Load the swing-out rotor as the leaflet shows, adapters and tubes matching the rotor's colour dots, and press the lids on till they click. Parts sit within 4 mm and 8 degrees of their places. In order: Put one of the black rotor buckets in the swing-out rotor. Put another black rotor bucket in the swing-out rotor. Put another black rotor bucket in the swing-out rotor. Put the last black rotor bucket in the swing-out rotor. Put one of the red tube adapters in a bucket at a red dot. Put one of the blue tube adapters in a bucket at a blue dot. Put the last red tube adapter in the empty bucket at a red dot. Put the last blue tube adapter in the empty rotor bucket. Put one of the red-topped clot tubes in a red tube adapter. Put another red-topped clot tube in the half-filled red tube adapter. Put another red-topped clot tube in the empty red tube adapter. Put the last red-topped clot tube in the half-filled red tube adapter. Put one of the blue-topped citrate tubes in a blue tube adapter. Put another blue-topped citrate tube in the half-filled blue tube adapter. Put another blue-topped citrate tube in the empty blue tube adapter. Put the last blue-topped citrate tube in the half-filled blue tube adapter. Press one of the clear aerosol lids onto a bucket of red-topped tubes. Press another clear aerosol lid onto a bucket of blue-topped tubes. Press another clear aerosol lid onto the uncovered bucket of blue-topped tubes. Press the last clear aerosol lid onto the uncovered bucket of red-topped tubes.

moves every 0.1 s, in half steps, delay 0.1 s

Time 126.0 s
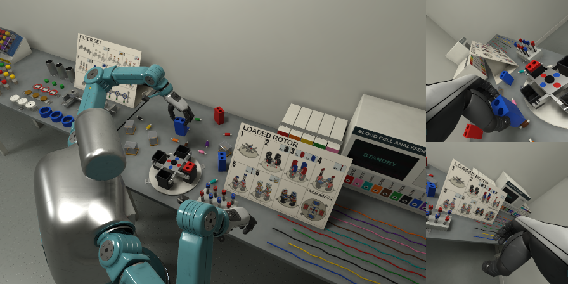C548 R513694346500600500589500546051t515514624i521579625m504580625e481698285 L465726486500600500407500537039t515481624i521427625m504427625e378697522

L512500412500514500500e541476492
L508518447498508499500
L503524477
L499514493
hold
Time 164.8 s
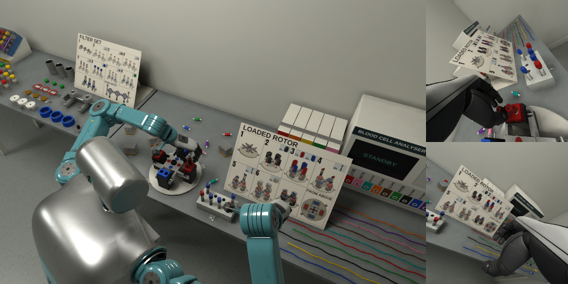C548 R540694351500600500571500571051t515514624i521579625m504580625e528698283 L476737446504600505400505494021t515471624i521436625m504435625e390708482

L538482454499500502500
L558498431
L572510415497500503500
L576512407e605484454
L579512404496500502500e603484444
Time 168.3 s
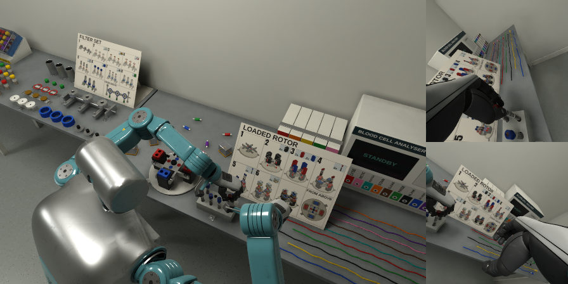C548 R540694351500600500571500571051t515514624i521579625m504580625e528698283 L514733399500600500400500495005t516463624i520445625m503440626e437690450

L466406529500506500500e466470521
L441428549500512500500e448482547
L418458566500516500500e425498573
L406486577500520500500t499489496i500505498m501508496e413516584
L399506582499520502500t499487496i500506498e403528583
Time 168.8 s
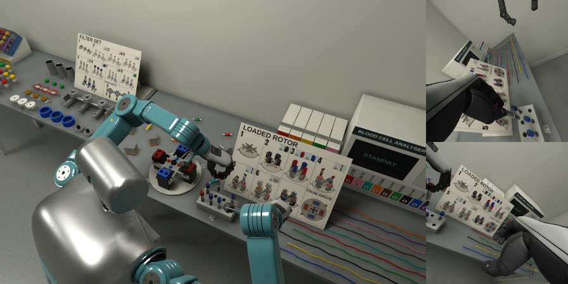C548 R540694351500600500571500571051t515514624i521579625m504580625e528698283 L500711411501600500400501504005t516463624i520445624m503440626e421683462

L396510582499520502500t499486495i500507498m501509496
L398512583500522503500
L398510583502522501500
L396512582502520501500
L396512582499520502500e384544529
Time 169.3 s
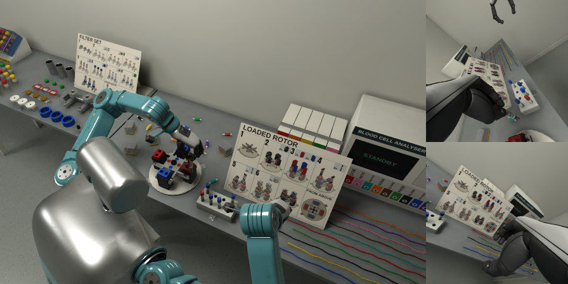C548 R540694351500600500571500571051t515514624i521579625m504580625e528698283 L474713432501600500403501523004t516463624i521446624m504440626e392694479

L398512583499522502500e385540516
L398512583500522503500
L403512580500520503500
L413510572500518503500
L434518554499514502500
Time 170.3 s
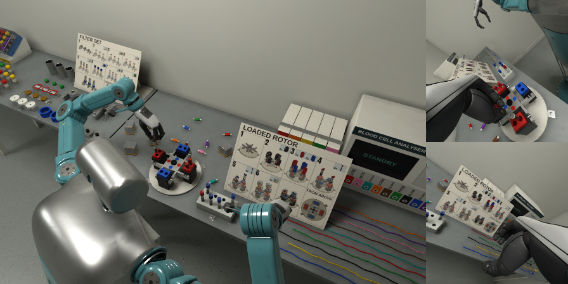C548 R540694351500600500571500571051t515514624i521579625m504580625e528698283 L440721460501600499411501545004t516463624i521446624m504440626e358708479

L496506499498500496500
L493512499495500490500
L493518499497500492500
L498526499
L501538498
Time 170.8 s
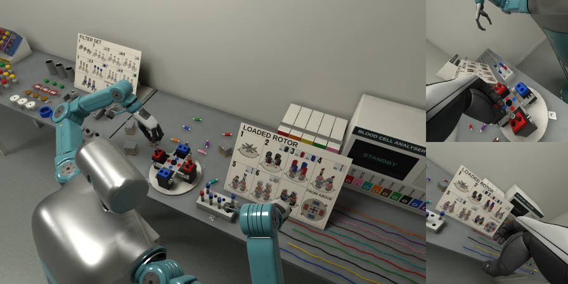C548 R539694351500600500571500571051t515514624i521579625m504580625e528698283 L439724459505600498411506545004t516463624i521446624m504440626e354710478

L501548498
L500558500i499504498m501510495
L500562500
L500552500e483506493
L500534500t499490497i500503499m501508497
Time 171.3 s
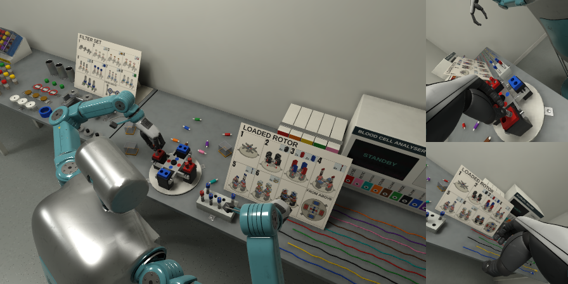C548 R540694351500600500571500571051t515514624i521579625m504580625e528698283 L440738459505600497411506545004t516463624i521446624m504441626e349714476

L500516500t500496499i500501500m500503499
L500508500t500501500i500499500m500499500
Lt500501500i500499500m500499500
Lt500502500i500498500m500498500
Lt500502500i500497500m500498500
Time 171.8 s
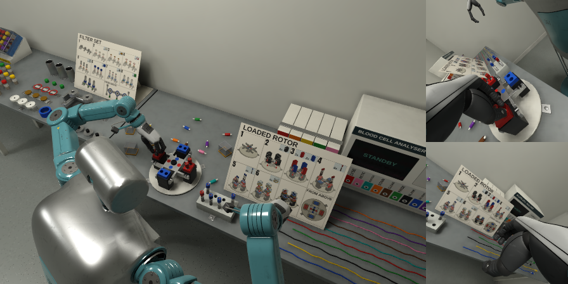C548 R540694351500600500571500571051t515514624i521579625m504580625e528698283 L440741459505600498411506545008t516465625i521445624m504438626e348714476

Lt500506499i500493500m500495499
Lt500506500i500491501
Li500494501m500498500
hold
L500486500i500499500m500501500
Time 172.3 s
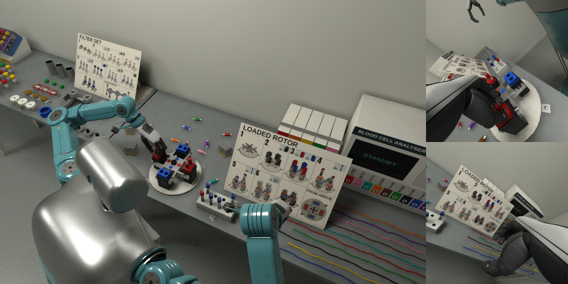C548 R540694351500600500571500571051t515514624i521579625m504580625e528698283 L440741459505600498411506545021t515471624i521436625m504434626e348714476

L500460500
L511450491500498500500
L527462476500492500500
L549482453499484502500
L575500430500478503500
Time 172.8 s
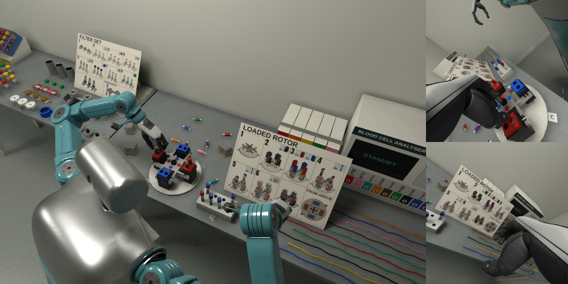C548 R539694351500600500571500571051t515514624i521579625m504580625e528698283 L445732454505600498408505540021t515472625i521435625m504435625e356711479

L592510413500474503500
L599510406500470503500e631472517
L600510404500470503500e643462503
L600512404500470503500
L599512406499470502500
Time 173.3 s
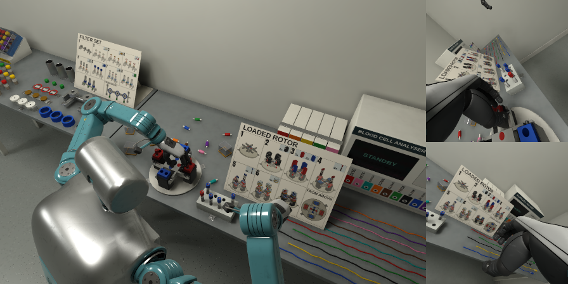C548 R539694351500600500571500571051t515514624i521579625m504580625e528698283 L470735430501600499401501515021t515472625i521435625m504435625e392704481

L596512409500470500500
L584510419502474501500
L565508438502480501500
L540506463500488500500
L518502486
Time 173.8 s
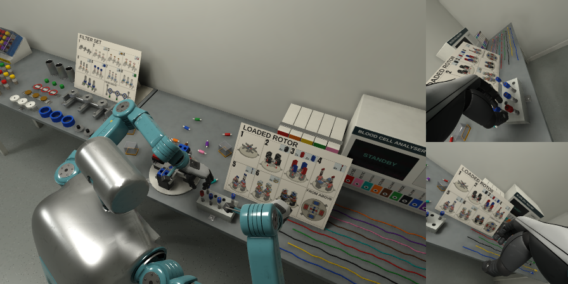C548 R540694350500600500571500571051t515514624i521579625m504580625e528698283 L489737412499600500400499495021t515472625i521435625m504435625e420699469

hold
hold
hold
L499518502
L500536503500498500500e498514506
L500544503e499518504
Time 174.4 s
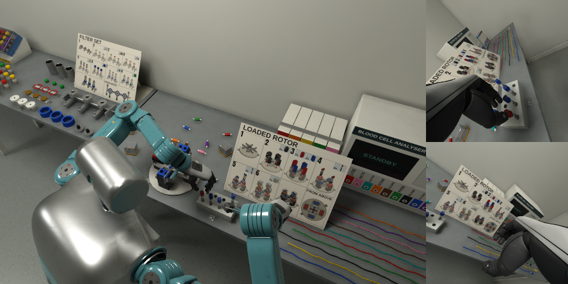C548 R540694351500600500571500571051t515514624i521579625m504580625e528698283 L489740411500600500400500495021t515472625i521435625m504435625e421701469

L500538503t500497500i500502500m500503500e499518504
L500526500t500494500i500504500m500505500
L500516500i500504500m500505500
Lt500495500i500505500m500505500
Lt500495500i500505500m500505500
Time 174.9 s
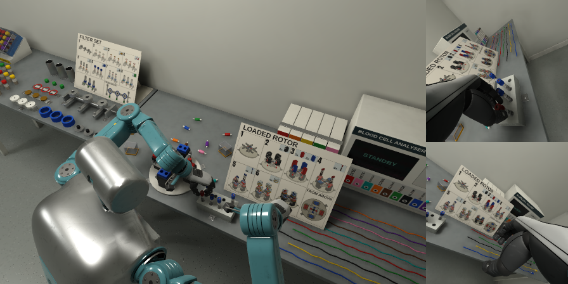C548 R540694351500600500571500571051t515514624i521579625m504580625e528698283 L489747412500600500400500494013t515467625i521439625m504439625e421704470

Lt499500500i500505500m500505500
Lt500496498i500502499m500501499
Lt501489496i500504498m500502498
Lt502482494i500507497m500503498
Li499508497m501505498
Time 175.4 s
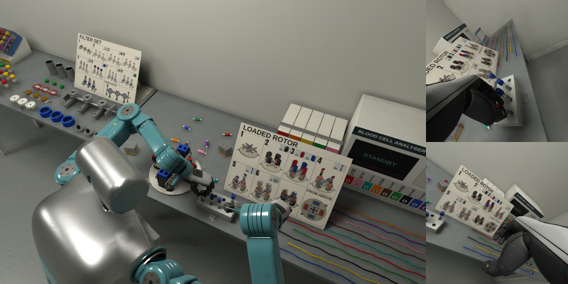C548 R540694351500600500571500571051t515514624i521579625m504580625e528698283 L489747412500600500400500494008t516465624i521442625m504441625e421704470

L500486500t501486495i499509496
L500460500m501506497
L499428502501500498500i499509497
L495404503
L485396514500500500500
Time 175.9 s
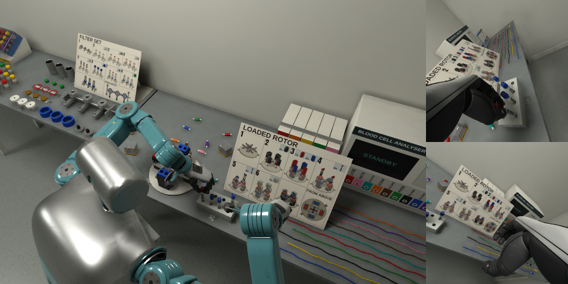C548 R540694351500600500571500571051t515514624i521579625m504580625e528698283 L489737412501600500400501494007t516463624i521442625m504441625e420697469

L471400533e457450510
L450418557
L430442577
L418464590
L414476598500500503500
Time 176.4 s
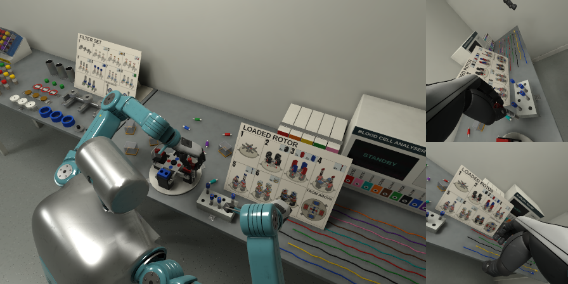C548 R540694351500600500571500571051t515514624i521579625m504580625e528698283 L479716423501600500400501494007t516463624i521442625m504441625e407690473

L413482599
L413484596e388524519
L413484596500500503500e390526510
L413486596e397524500
L423502587e409528495
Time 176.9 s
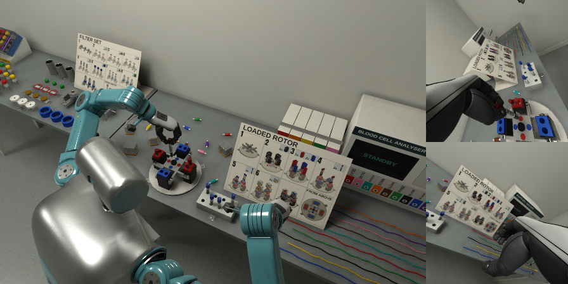C548 R539694351500600500571500571051t515514624i521579625m504580625e528698283 L454710451500600500400500494007t516463624i521442625m504441625e372699481

L441528568500500503500e422534492
L462548544e438532491
L482554521
L495544506
L500522500
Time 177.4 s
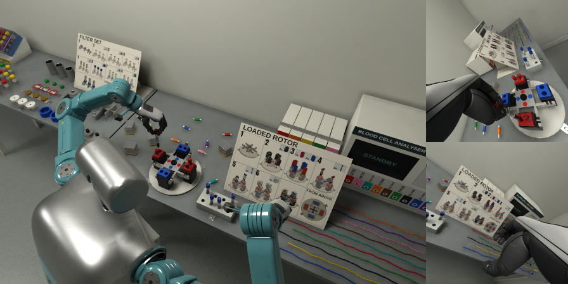C548 R539694351500600500571500571051t515514624i521579625m504580625e528698283 L443718464499600499400499494007t516463624i521442625m504441625e358705479

hold
hold
hold
hold
L500502500500500497500
L500504500501500493500
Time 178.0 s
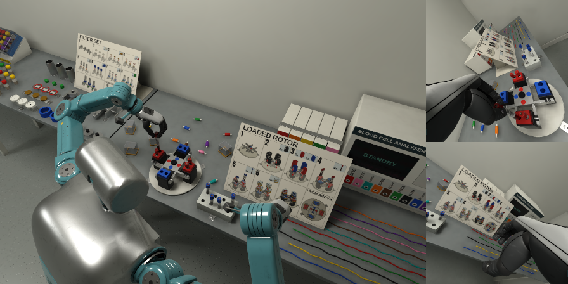C548 R540694351500600500571500571051t515514624i521579625m504580625e528698283 L443721464499600500400499494007t516463624i521442625m504441625e357706479

L500508500
L500510500
L500512500
L500512500
L500512500501500498500
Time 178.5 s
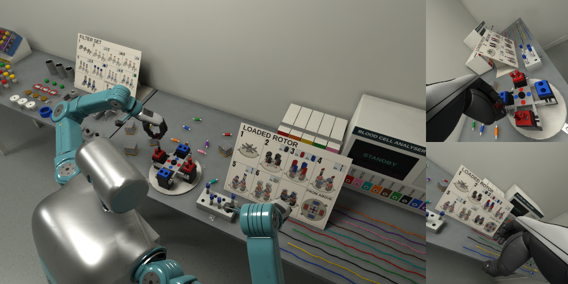C548 R540694351500600500571500571051t515514624i521579625m504580625e528698283 L443724464502600500400502494007t516463624i521442625m504441625e355708478

L500510500
L500508500
hold
Lt500487496
hold
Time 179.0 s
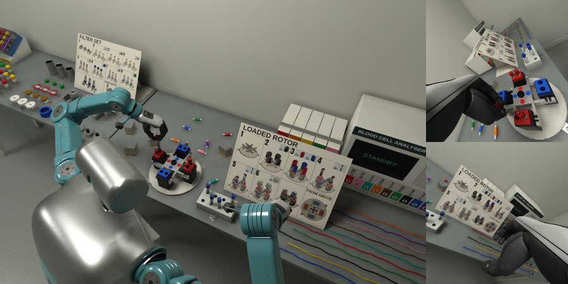C548 R540694351500600500571500571051t515514624i521579625m504580625e528698283 L443725464502600500400502494007t516464624i521442625m504441625e354708478

hold
L500522500
L500546500
L500560500
L500560500
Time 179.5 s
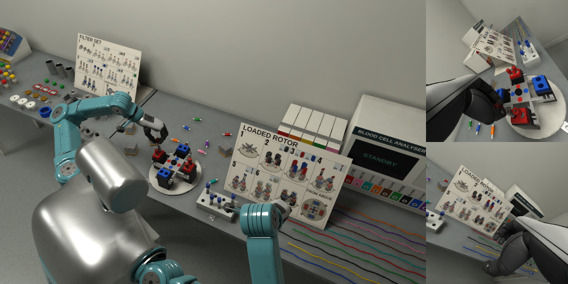C548 R540694351500600500571500571051t515514624i521579625m504580625e528698283 L443731464502600500400502494007t515464624i521442625m504441625e352710477

L500548500
L501532498t500489497i500506498m500505498
L500518500t500496499i500502499m500502499
L500508500t500501500i500499500m500499500
Lt500501500i500499500
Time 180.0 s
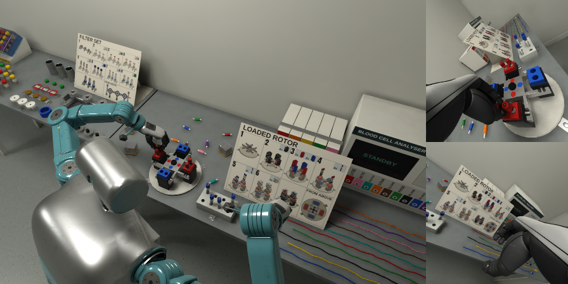C548 R540694351500600500571500571051t515514624i521579625m504580625e528698283 L443741464502600500400502494009t515465624i521441625m504441625e349713476

Lt500502500i500498500m500498500
Lt500502500i500498500m500497500
Lt500505500i500495500m500495500
Li500495500
Li500497500m500498500
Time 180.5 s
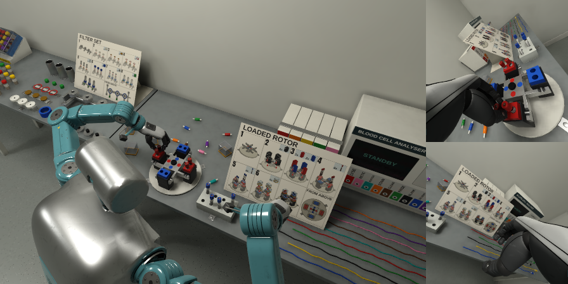C548 R540694351500600500571500571051t515514624i521579625m504580625e528698283 L443741464502600500400502494018t515470624i521436625m504436625e349713476

hold
L500492500
L500470500
L503450497
L516442488
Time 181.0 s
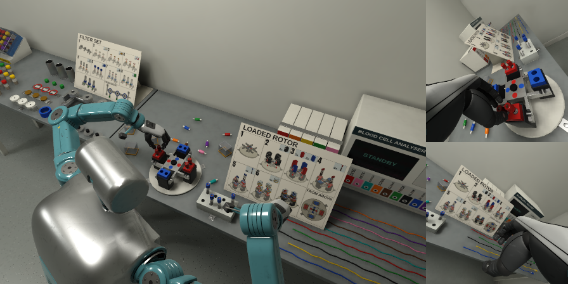C548 R539694351500600500571500571051t515514624i521579625m504580625e528698283 L443735464502600501400502494020t515471624i521435625m504435625e351712477

L535450472
L559472451499500502500e581474523
L578496435
L592508426
L596510422
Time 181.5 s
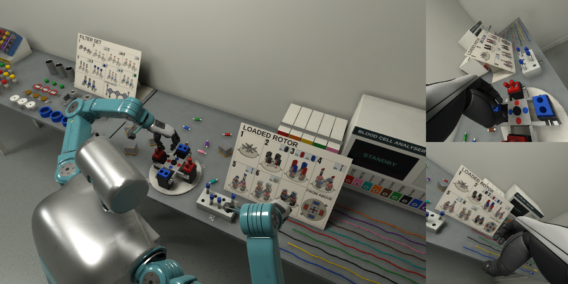C548 R540694351500600500571500571051t515514624i521579625m504580625e528698283 L457729453501600500400501494020t515471624i521435625m504435625e367707481

L597510420500500500500
L597510420
L596512422e624486471
L591512423500500500500e612484463
L585510428e601486458
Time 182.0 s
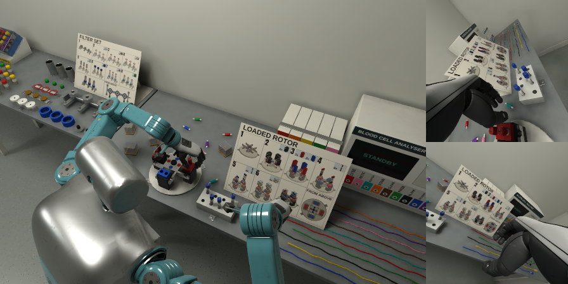C548 R540694351500600500571500571051t515514624i521579625m504580625e528698283 L484733430500600500400500494020t515471624i521435625m504435625e408703476

L571512440
L546522463
L523526483
L508518494
hold
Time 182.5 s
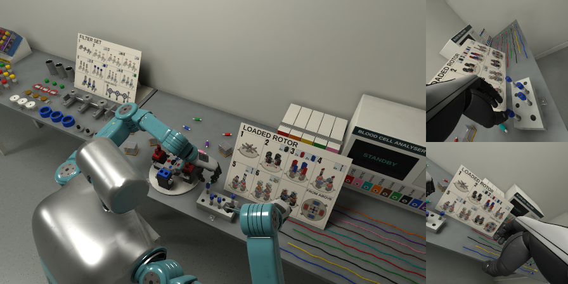C548 R539694351500600500571500571051t515514624i521579625m504580625e528698284 L495737420500600500400500494020t515471624i521435625m504435625e420704470

hold
L499500502
hold
hold
L500518500
L500536500
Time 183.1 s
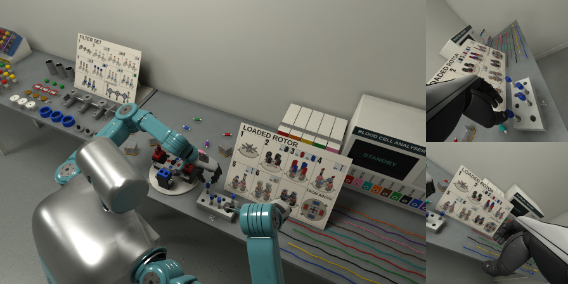C548 R540694351500600500571500571051t515514624i521579625m504580625e528698283 L495737420501600500400501494020t515471624i521435625m504435625e420705471

L499544502499500502500
L497540500t500496500i500502500m500503500
L498528499t500494500i500504500m500505500
L500514500i500504500m500505500
Lt500495500i500504500m500505500
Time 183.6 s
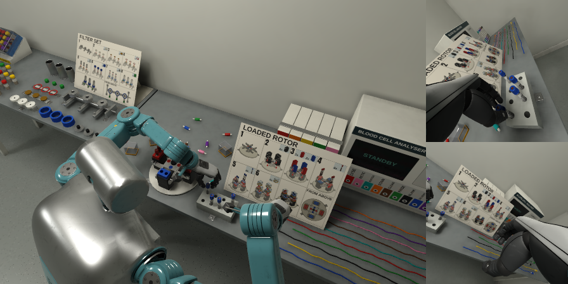C548 R540694351500600500571500571051t515514624i521579625m504580625e528698283 L495747420500600500400500494013t515467625i521438625m504439625e419710471

L500502500t500499500i500504500m500503500
Lt500500499i500504500m500500499
Li500505500m500500499
Li500505500
Lt500496499i500501499m500502499
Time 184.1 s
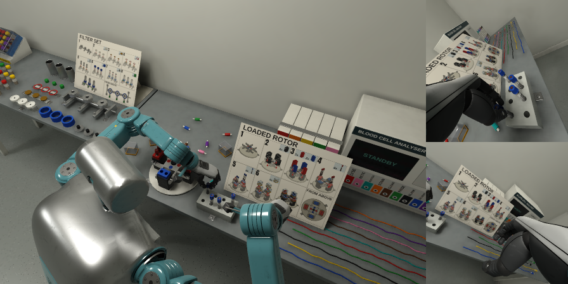C548 R540694351500600500571500571051t515514624i521579625m504580625e528698283 L495747420500600500400500494010t515466624i521443626m504440625e419710471

Lt501490498i499503498m500504499
L500486500t501489497
L500462500t501490497i500505498
L499436504t500491497i500505498m501505498e497460497
L498416509e491448498
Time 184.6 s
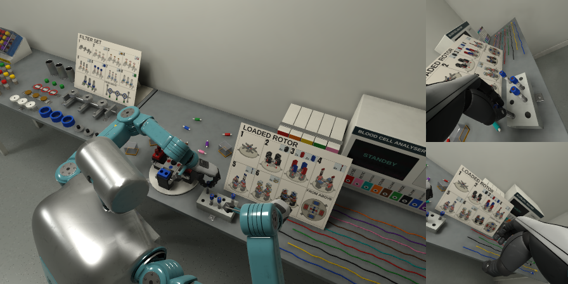C548 R540694351500600500571500571051t515514624i521579625m504580625e528698283 L495742420500600499400500494006t516463624i521445625m504440625e419706471

L494420532
L489440565t500491497
L481460595498500499500m500506497
L475470611t500490497
L462474613500500497500
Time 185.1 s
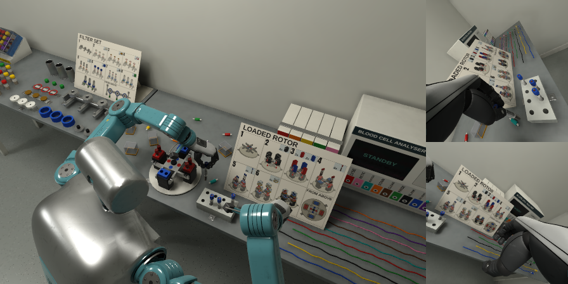C548 R540694351500600500571500571051t515514624i521579625m504580625e528698283 L492726436501600499400501494005t516463624i521445624m504440625e408701476

L448476608t500488496i499506498m500507497
L433476601t500487496e412508524
L418476590e408500517
L414478576500500500500i500506498
L422482562i500507498m501508497
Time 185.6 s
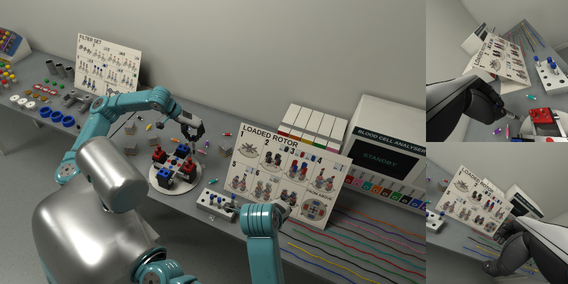C548 R540694351500600500571500571051t515514624i521579625m504580625e528698283 L478720460502600499400502494005t516463624i521445624m503440625e390703481

L442498545500500500500
L468516525
L485522511
hold
hold
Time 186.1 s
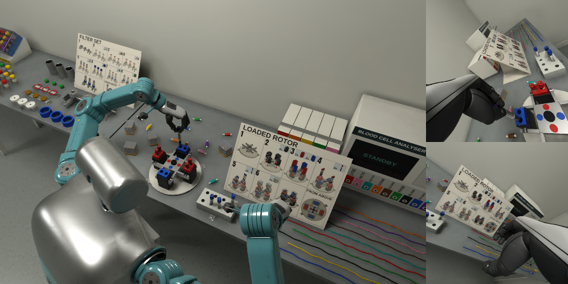C548 R540694351500600500571500571051t515514624i521579625m504580625e528698283 L464721471503600499400503495004t516463624i521447625m504440625e376706482

hold
L503502500
L504506498
L503508497
L501508498498500499500
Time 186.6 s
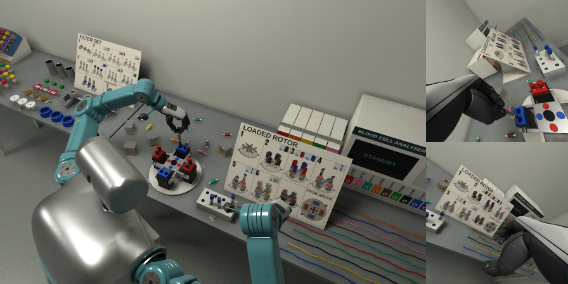C548 R540694351500600500571500571051t515514624i521579625m504580625e528698283 L465722471503600499400502495004t516463624i521447625m504440625e376707482

L500510500
L500510500t500487495m501509496
L500510500
L500510500
L500508500
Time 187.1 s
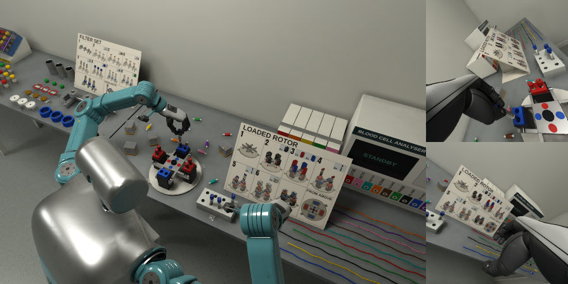C548 R540694351500600500571500571051t515514624i521579625m504580625e528698283 L465724470503600498400503495004t516463624i521447625m504440625e375708482

hold
hold
hold
L500524500
L500546500
L500560500
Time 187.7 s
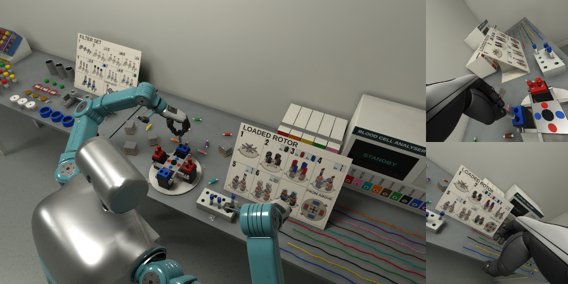C548 R540694351500600500571500571051t515514624i521579625m504580625e528698283 L465727470503600498400503494004t516463624i521447625m504440625e375709482

L500560500
L500548500
L500532500t500490497i499504498m501507497
L500518500t500497499i500501499m500503499
Lt500501500i500499500m500499500
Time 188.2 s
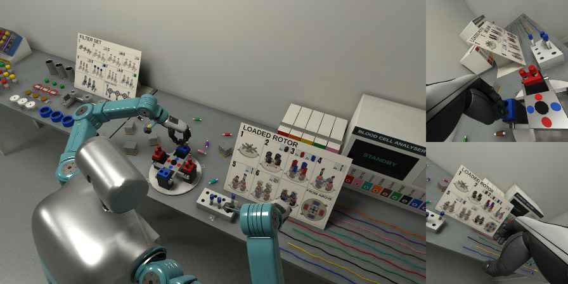C548 R540694351500600500571500571051t515514624i521579625m504580625e528698283 L465740470503600498400503495005t516463624i521447624m504440625e372715482

Lt500501500i500499500
L500500500t500501500i500498500m500498500
Lt500502500i500497500m500498500
Lt500506500i500492501m500495500
Li500491501
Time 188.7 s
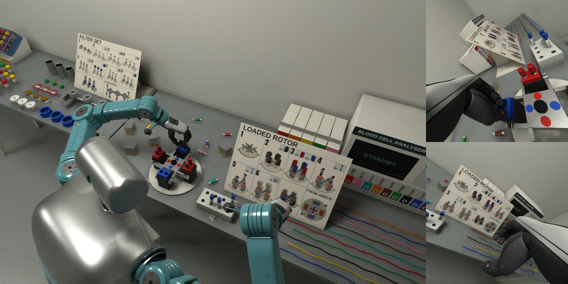C548 R540694351500600500571500571051t515514624i521579625m504580625e528698283 L465741470503600498400503495010t515465624i521444624m504438626e372716482

Lm500498499
Li500497500
Lm500501500
L500486500e503486500
L500464500
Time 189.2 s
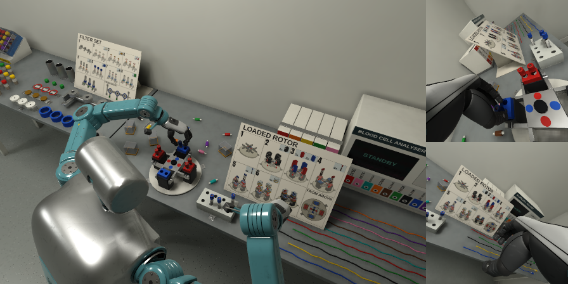C548 R540694351500600500571500571051t515514624i521579625m504580625e528698283 L465741470503600498400503495021t515471624i521435625m504435625e372715482

L508454491
L520462477
L540476458
L559490432502500501500
L574500416
